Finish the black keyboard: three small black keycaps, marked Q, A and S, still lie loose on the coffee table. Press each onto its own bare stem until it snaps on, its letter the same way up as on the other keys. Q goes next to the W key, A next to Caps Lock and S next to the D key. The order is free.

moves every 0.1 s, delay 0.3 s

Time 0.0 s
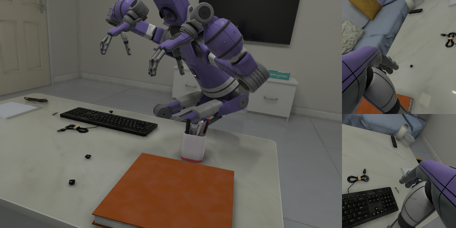C519 R442535550500600500409500458096t515488623i521606624m504606625r487607622e425495626 L501540473500600500591500542096t515512623i521394624m504394625r487393622e580540484

hold
Rm500498500
Ri498500500m500481499r500489501
Ri496500500m500456485r500458494
Ri495500500m502445462r502437467
Rm502459456r503449447
Ri498500500m502482469r502478457
Rr501496479 L500500500
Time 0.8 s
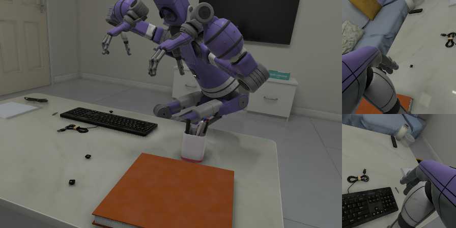C519 R442535550500600500409500458085t515488623i518605624m504572617r487577620e425495626 L501540473500600500591500542096t515512623i521394624m504394625r487393622e580540484

Rm500499494r500499493
Ri500499500m500500495r500500495
R499503501500504500500t500506501i500494501
R499508502500510500500t500511501i500489501
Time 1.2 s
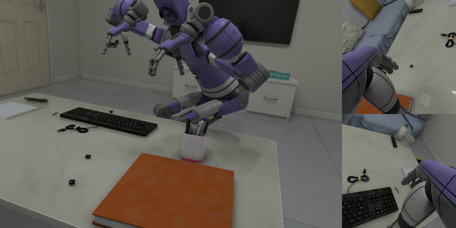C519 R442535550500600500409500458071t515488623i516605624m506543578r490540570e425495626 L501540473500600500591500542096t515512623i521394624m504394625r487393622e580540484

R498514504500518500500t500512501i500486498
R497520505500526500500t500511499i499486492
R497523505500531500500t500511494i500486485e505496479
R497525506500533500500t500513485i501489485e508491478
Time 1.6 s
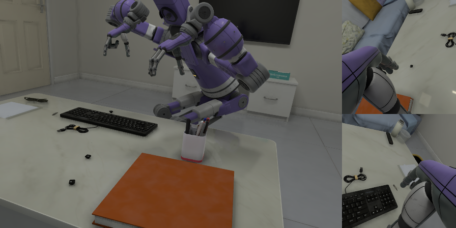C519 R441537551500600500406500467058t515496624i516596625m506543574r490540566e426495624 L501540473500600500591500542096t515512623i521394624m504394625r487393622e580540484

R497526506500534500500t500511484i501490491e509489479
R497526505501533500500t500508488i501490497e506500478
R497526505501535500500t501510495i500495500e506502478
R497527506500535500500t502510498i501495500e505504481
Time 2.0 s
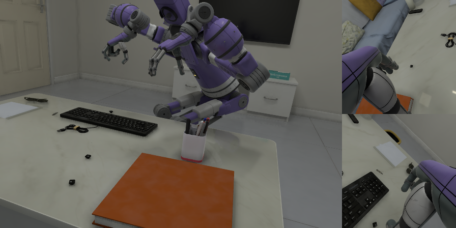C519 R440548553500600500401500512033t516512615i516577609m506543574r490540566e428494616 L501540473500600500591500542096t515512623i521394624m504394625r487393622e580539485

R497525505500533501500t501508500i500496500
R497526505500533500500t500498500i501497499e501515485
R497527505500534500500t500503498i502492496m500500498r500500498e501510487
R497526505500534500500t500499500i500499500m500500501r501500500e501511490
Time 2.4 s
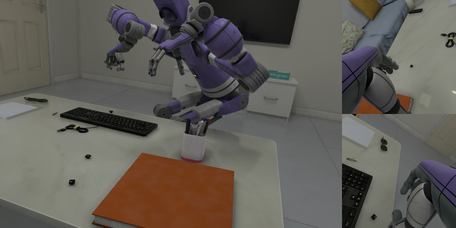C519 R439559556500600500420500559017t517524606i517569608m506543574r490540566e431494608 L501540473500600500591500542096t515512623i521394624m504394625r487393622e580540484

R497526505500534500500t500503500m500500501r500500501e499516492
R497526505500534500500t500502500i499499501m500500501r500500501
R497526505500534500500t501509497i501491497m500500497r500501498
R497527505500534500500t500501500i500499500m500501500r500500499
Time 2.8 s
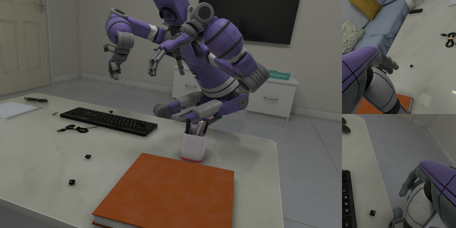C519 R437570558500600500459500591013t517525606i518565607m506543574r490540565e431500602 L501540473500600500591500542096t515512623i521394624m504394625r487393622e580540484

R497526505500533500500t500499501i499503501m500500501r500500501
R497526505500533500500
R497526505499533500500r500500501
R497526506499534500500i500501500
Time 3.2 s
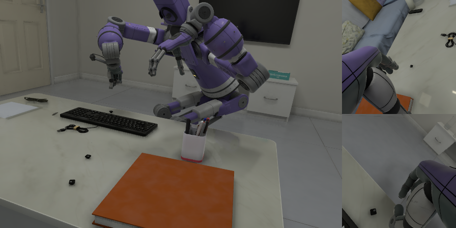C519 R436582560500600500509500600007t517530605i518562607m506544573r490540565e429509601 L501540473500600500591500542096t515512623i521394624m504394625r487393622e580540484

R497523505500531500500
R497520505500527500500
R497516504500521500500
R498512504500515500500
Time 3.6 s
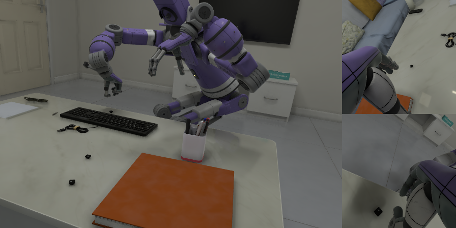C519 R435593562500600500556500583011t517528606i517566608m506543574r490540566e427519606 L501540473500600500591500542096t515512623i521394624m504394625r487393622e580540484

R499507503499509500500
R500503502499504500500
R500500500
hold
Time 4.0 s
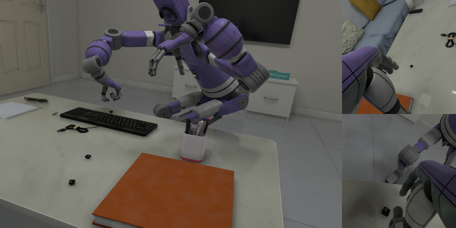C519 R434600564500600501578500563012t517528606i518566608m506543574r490540566e425525611 L501540473500600500591500542096t515512623i521394624m504394625r487393622e580540484

hold
R499505500
R499512500
R500518500
R500521500
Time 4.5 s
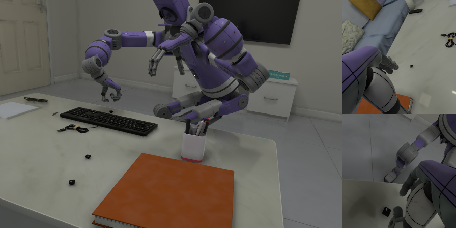C519 R434600564500600500579500561012t517528606i518566608m506543574r490540566e425525612 L501540473500600500591500542096t515512623i521394624m504394625r487393622e580540484

R500519499
R500516499
R500511500
R500507500
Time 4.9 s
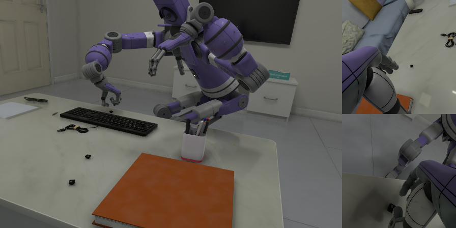C519 R433607564500600500579500562012t517528606i518566608m506543574r490540566e425529611 L501540473500600500591500542096t515512623i521394624m504394625r487393622e580540484

R500503500
hold
hold
Rt500503500i500497500
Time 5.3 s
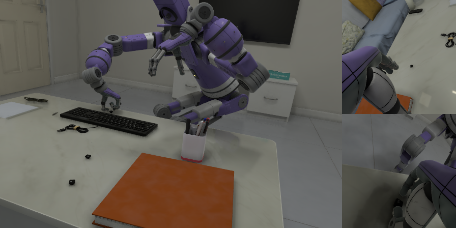C519 R433612564500600500579500562012t517528606i518566608m506543574r490540566e426533609 L501540473500600500591500542096t515512623i521394624m504394625r487393622e580540484

Rt500505500i500495500
R499500501
Ri501495500
Ri501495500
Rt501502500i501495500
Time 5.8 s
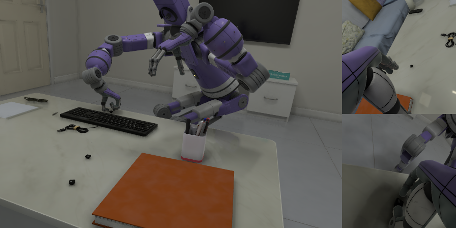C519 R433612564500600500579500562008t517530606i518564608m506543574r490540566e426533609 L501540473500600500591500542096t515512623i521394624m504394625r487393622e580540484

Rt500502500i500495500
Rt500503500i500495500
Rt500503500i500500499
R500501500t500503500i500501499
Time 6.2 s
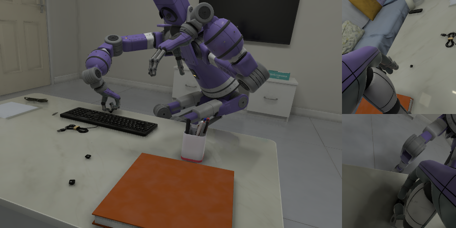C519 R433612564500600500579500562002t517533606i519558608m506543574r490540566e426533610 L501540473500600500591500542096t515512623i521394624m504394625r487393622e580540484

Rt500503500
Rt500503500
Rt500503500
Rt500503500
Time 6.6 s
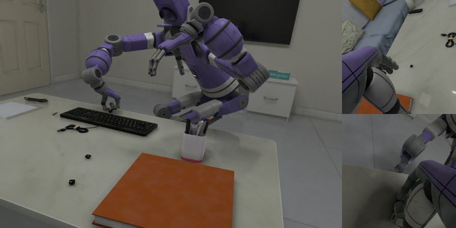C519 R433612564500600500579500562000t517536606i519556608m506543574r490540566e426533610 L501540473500600500591500542096t515512623i521394624m504394625r487393622e580540484

Rt500503500
Rt500503500
Rt500500499i500498499m500500499r500500499
Rt501500499i501497499m500500497r500500497
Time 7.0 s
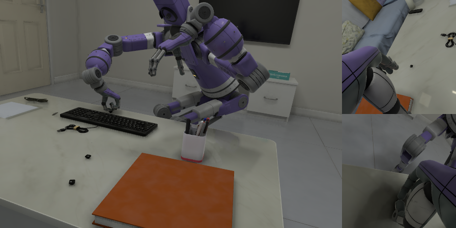C519 R433612564500600500579500562000t517540606i519557608m506543574r490540566e426533610 L501540473500600500591500542096t515512623i521394624m504394625r487393622e580540484

Rt501501499i501496499
Rm500500497r500500497
Rt500500501i500499501m500500503r500500502
Rt499498501i499501501m500500503
Rt500501499i500498499m500500501r500500501
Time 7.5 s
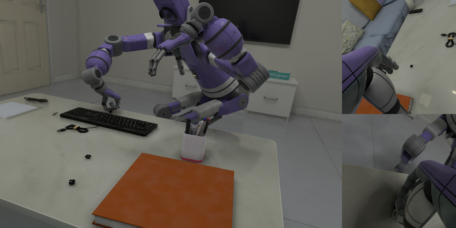C519 R433612564500600500579500562000t518541605i519555607m506543572r490540564e426533610 L501540473500600500591500542096t515512623i521394624m504394625r487393622e580540484

Rt500502499m500500497r500500497
R500499500t500502499i500498499m500500498r500500497
R500497500t500496500i499503500r500500499
R500496500t500490502i499509501m500500502r500500503
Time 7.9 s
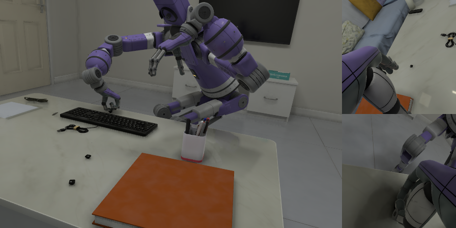C519 R433612564500600500579500562000t518541606i519554607m506543574r490540565e426533610 L501540473500600500591500542096t515512623i521394624m504394625r487393622e580540484

R500496500t500488502i498512501
R500497500t500490502m500500502
Rt500494501r500500501
Rt500498499i500501500
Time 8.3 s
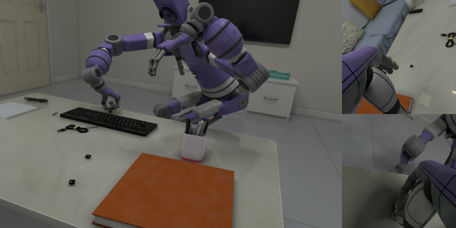C519 R433611564500600500579500562000t518538606i519557607m506543572r490540564e426532610 L501540473500600500591500542096t515512623i521394624m504394625r487393622e580540484

hold
Rt500500499
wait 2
R499501499500497500500
R498503499500495500500
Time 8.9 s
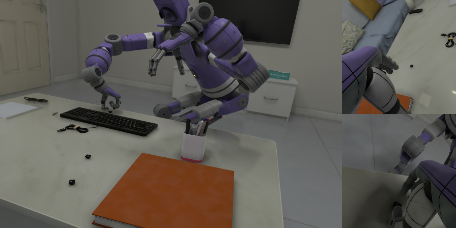C519 R433611564500600500579500562011t518528606i517566608m506543574r490540566e426532610 L501540473500600500591500542096t515512623i521394624m504394625r487393622e580540484

R498505499500496500500
R499505500
R500504500
hold
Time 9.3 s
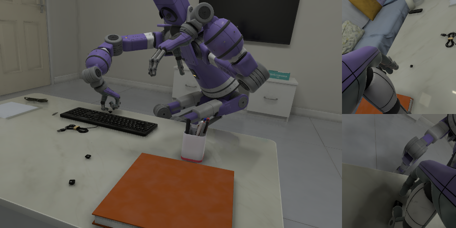C519 R433611564500600500576500565011t518528606i517566608m506543574r490540566e427532609 L501540473500600500591500542096t515512623i521394624m504394625r487393622e580540484

hold
hold
R501500499500502500500t500505500i501495500
R502501498501503500500
Ri500495500
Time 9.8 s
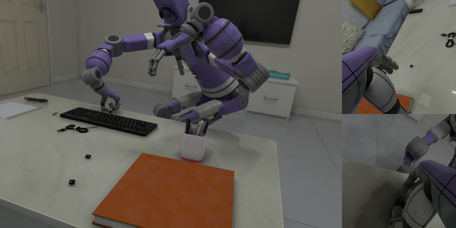C519 R433613564500600500576500566011t518528606i517566608m506543574r490540566e427533608 L501540473500600500591500542096t515512623i521394624m504394625r487393622e580540484

R500500499500501500500i500495500
Rt500501500i500495500
Rt500498499i500499499
Rt500500498i500498498m500500499r500500499
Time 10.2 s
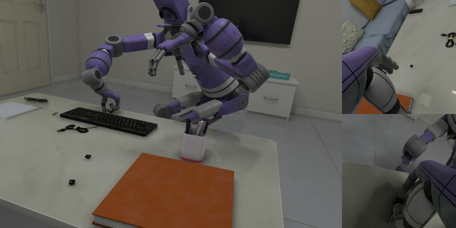C519 R433613563500600500577500563004t518533606i518561608m506543574r490540566e427533608 L501540473500600500591500542096t515512623i521394624m504394625r487393622e580540484

Rt500502498m500500497r500500497
Ri500497499
Rm500500497r500500497
Ri501496498m500500497r500500497
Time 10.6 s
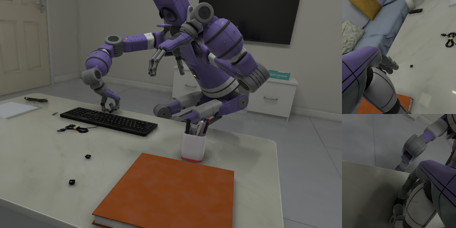C519 R433613563500600500578500563004t517531606i518559608m506543573r490540565e427533608 L501540473500600500591500542096t515512623i521394624m504394625r487393622e580540484

Rm500500497
R500497500m500500497r500501498
R500494500
R500491500
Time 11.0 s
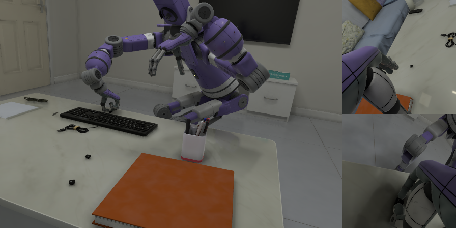C519 R433613563500600500578500563003t518533606i518560608m506543569r490540561e427533608 L501540473500600500591500542096t515512623i521394624m504394625r487393622e580540484

R501488500
R500486500
R500487500
R500492500m500501499r500501499
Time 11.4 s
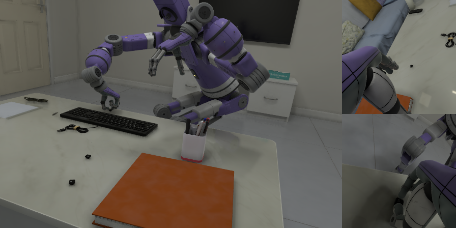C519 R433610563500600500578500563003t518533606i518559608m506543567r490541560e427532609 L501540473500600500591500542096t515512623i521394624m504394625r487393622e580540484

hold
hold
R500500500
R501499500500499500500
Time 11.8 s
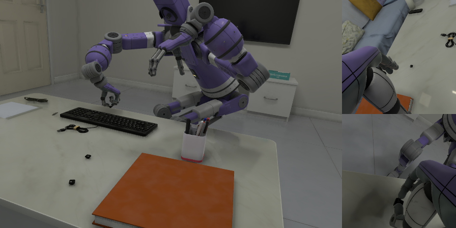C519 R433605563500600500578500563004t518532606i518559608m506544566r490542559e426529610 L501540473500600500591500542096t515512623i521394624m504394625r487393622e580540484

R503498497500491500500
R506496493500482500500
R509496488500475500500
R511495486500469501500
R512496485500466501500
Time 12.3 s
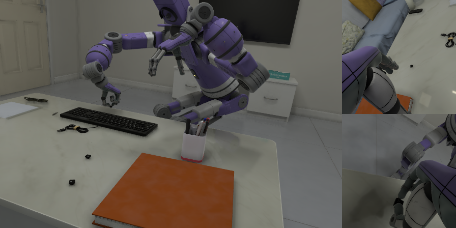C519 R434605562500600500572500570004t518532606i518559608m506544566r490542559e426529608 L501540473500600500591500542096t515512623i521394624m504394625r487393622e580540484

R513497485500466501500
R513498485500466500500e511501480
R512498485501467500500e510511485
R513498485500467501500e508518490
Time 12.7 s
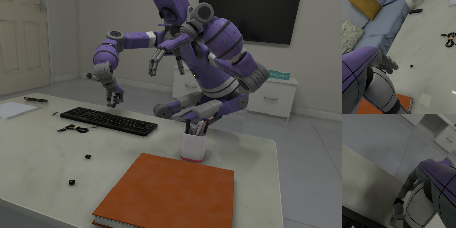C519 R439603557500600500533500594004t518532606i518559608m506544566r490542559e430527599 L501540473500600500591500542096t515512623i521394624m504394625r487393622e580540484

R513499485500467501500e508519493
R513499485500467501500e508519493
R512500485500467501500e508516494
R513500485500467501500e507508493
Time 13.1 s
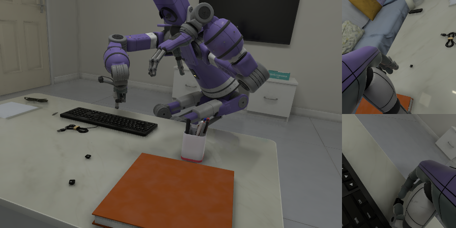C519 R445602550499600500483500599004t518532606i518559608m506544566r490542559e435530592 L501540473500600500591500542096t515512623i521394624m504394625r487393622e580540484

R513500485500468501500e506504493
R512500485500467501500e504505496
R512500485500466501500e504508498
R513500486500467501500e503511501
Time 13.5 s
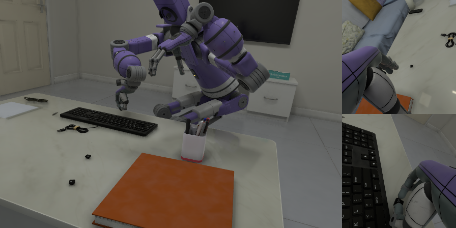C519 R450602544499600500438499579004t518532606i518559608m506544566r490542559e438536589 L501540473500600500591500542096t515512623i521394624m504394625r487393622e580539484

R513501486501467501500e502513503
R512502485501466501500e501514505
R512502485500467500500e500515507
R513502486500468500500e499515510
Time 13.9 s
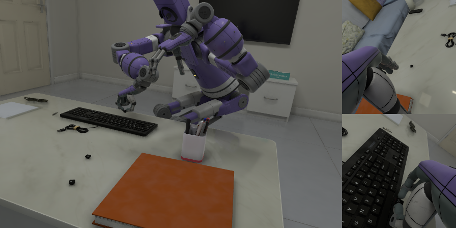C519 R456602538498600499408498539004t518532606i518559608m506544566r490542559e440540588 L501540473500600500591500542096t515512623i521394624m504394625r487393622e580539484

R513502485500466501500e499516511
R512502485500467501500e499517513
R512503486501466500500e499516514
R512503486501467501500e495505512
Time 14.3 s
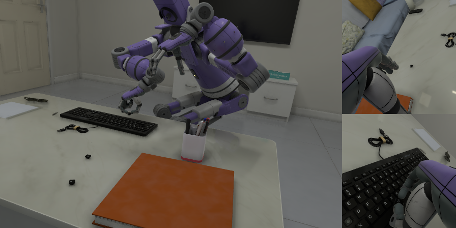C519 R461602532497600499400497496004t518532606i518559608m506544566r490542559e440546591 L501540473500600500591500542096t515512623i521394624m504394625r487393622e580540484

R513503485500466501500e492494508
R512504486501468500500
R511505487501468500500
R509506489500472500500
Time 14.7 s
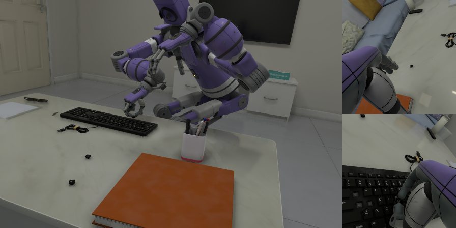C519 R467604525496600499418496443004t518532606i518559608m506544566r490542559e439551596 L501540473500600500591500542096t515512623i521394624m504394625r487393622e580540484

R507506492500478500500
R505505494501483500500
R504504495501488499500
R502502497500494499500
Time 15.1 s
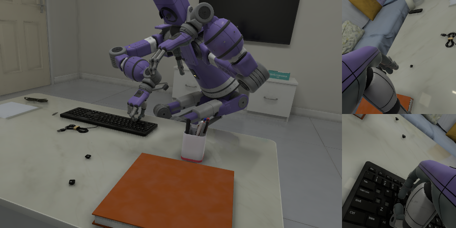C519 R472606520495600498450496413004t518532606i518559608m506544566r490542559e436546598 L501540473500600500591500542096t515512623i521394624m504394625r487393622e580540484

hold
hold
R500503500
R500505500499500500500
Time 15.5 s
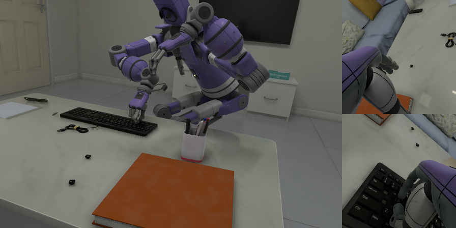C519 R473607518496600499463497407004t518532606i518559608m506544566r490542559e435544598 L501540473500600500591500542096t515512623i521394624m504394625r487393622e580540484

R500505500
R499504500
R500504500
R500503500
hold
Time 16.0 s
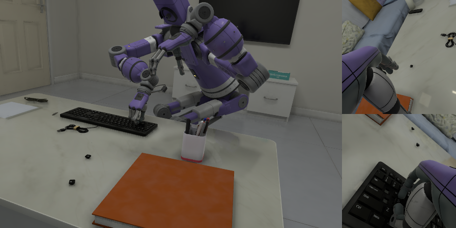C519 R473608518496600498463496407004t518532606i518559608m506544566r490542559e435545598 L501540473500600500591500542096t515512623i521394624m504394625r487393622e580540484

hold
R501500500501499500500
R502500500
R503501500
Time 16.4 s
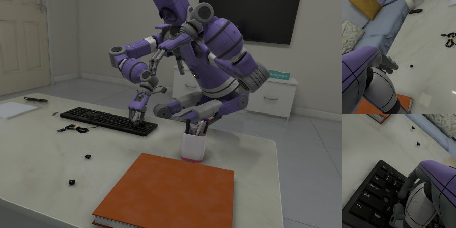C519 R473609518496600498463496407004t518532606i518559608m506544566r490542559e435546599 L501540473500600500591500542096t515512623i521394624m504394625r487393622e580540484

R503501501
hold
hold
hold
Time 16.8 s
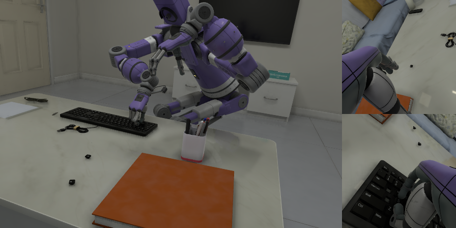C519 R474609518496600498464497407004t518532606i518559608m506544566r490542559e435546598 L501540473500600500591500542096t515512623i521394624m504394625r487393622e580540484

Li499500500m500507500r500502500
Li497500500m500533494r500520501
Li495500500m501555473r501551487
Li495500500m502551457r502562458
Lm502528461r502542447
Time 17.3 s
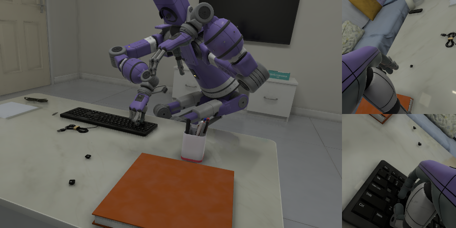C519 R474610518496600498464497407004t517533606i518560608m506544566r490542559e435546598 L501540473500600500591500542096t515512623i521394624m504395625r487394622e580540484

Lm501508478r502515462
Lm500503492r501500484
Lm500500495r500500494
Lm500500496r500500497
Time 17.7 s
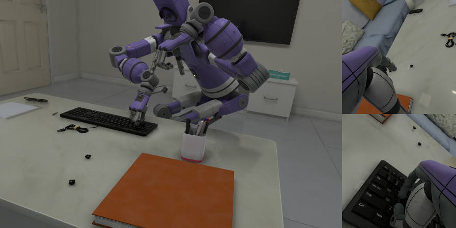C519 R474610518496600498464497407004t517533606i518560608m506544566r490542559e435546598 L501540473500600500591500542072t515512623i515395624m506455585r489459584e580540484

Ri500496499 Lt500499500i500504501
Rt500501500i500498500 L496503496499500500500t500494502i500512502
Rt500499500i501500500 L491507490498501499500t500488501i500517497
Ri500501500 L484512483496501499500t500486501i500514495
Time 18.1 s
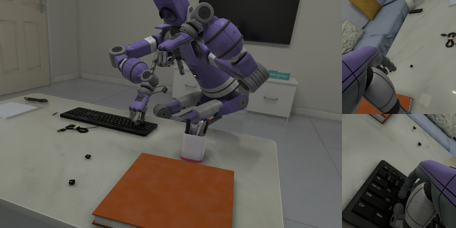C519 R474610518496600498464497407004t517533606i518560608m506544566r490542559e435546598 L501540473500600500591500542072t515512623i515395624m506457575r490460566e580540484

Rt500497500i500502499 L478517478494502499500t500489498i500511488
Rt500497500i499503499 L473523473493502499500t500491493i501511485
Rt500496501i500505500 L469527469492502499500t500489486i501511489
R500497500t500498500i499505500m500500503r500499502 L468531468491503498500t500490484i501510494
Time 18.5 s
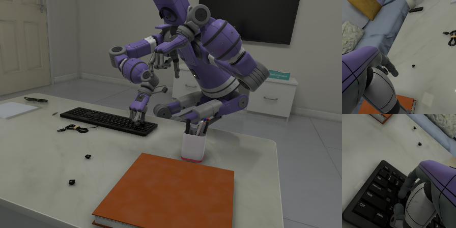C519 R474610519496600498464497407005t517532606i519560608m506544566r490542559e436546598 L497542468501600497591500541051t515501625i515413622m506457574r490460566e579538483

R500494500m500499504r500499504 L468532468491503498500t501489488i501509499
R499490500m500499505r500499504 L468532468491503499500t501489495i501505500
R499487500m500500504r500499504 L468533468491503499500t501490498i500505500
R497478503500502499500m500500504 L469534468491503499500t500498499i500502499
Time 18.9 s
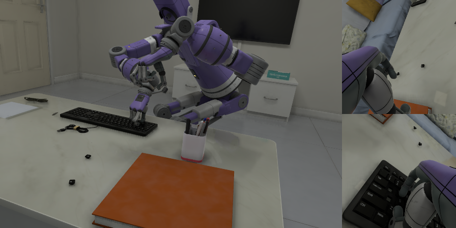C519 R474609519496600498464497407011t517528606i518565608m506544566r490542559e436546598 L485554455504599486593501538030t516487612i516426608m506457574r490460566e575531480

R494469508500506499500r500499502 L470534469491502499500t500504500i500501500
R487462515500509499500 L470533469492502499500t500501500i500501500
R482457521500510499500r500500501 L469534469492503498500t500497500e452480494
R477457527500510499500 L468534468491503498500
